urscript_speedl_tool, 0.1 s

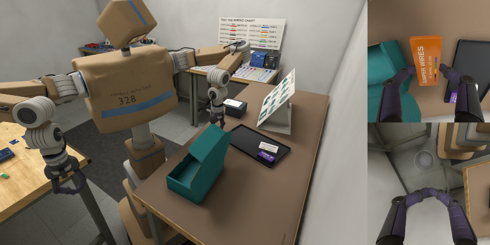R -394 543 425, 0 100 0, 83 0 56, 0, tips 0 -6 142, 0 4 143. L 140 607 794, 2 100 0, 70 -1 71, 44, tips 0 29 146, 0 -32 146. Base. Camera 719, -2 55 83, 100 5 0

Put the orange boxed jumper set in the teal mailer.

speedl(in_tool([0.001, -0.003, 0.001, 0.00, 0.00, 0.00]), a=5) # right
rq_move(255) # right
set_thumb([0.000, -0.064, 0.036]) # right
set_index([0.000, 0.091, 0.061]) # right
speedl(in_tool([-0.015, -0.235, -0.026, -0.02, -0.17, -0.43]), a=5) # left
rq_move(195) # left
set_thumb([0.000, 0.000, 0.000]) # left
set_index([0.000, 0.000, 0.000]) # left
set_base([0.000, 0.000, 0.00])
